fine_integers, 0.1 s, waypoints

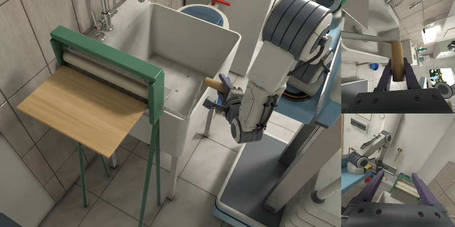R 596 -66 792, -16 98 -7, 93 17 32, 80. L 476 248 491, 56 -76 -34, 0 -41 91, 27. Camera 325 888 1185, 26 -53 -81, -87 -49 3
59557,-6644,79212,-9358,-15562,-12951,8000,47576,24845,49053,19200,3823,5894,2688

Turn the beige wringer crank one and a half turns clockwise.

59672,-6408,79219,-9357,-15568,-12930,8000,47603,23744,41826,19263,3833,5840,2293
